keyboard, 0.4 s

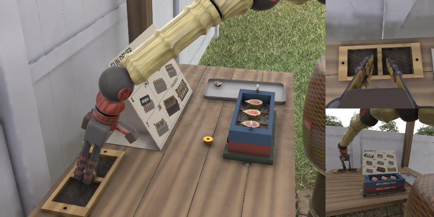R -212 631 861, -36 93 10, 27 0 96, 40. Camera 672, -1 47 88, 100 2 0

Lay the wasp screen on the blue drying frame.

> a1 f1 x40
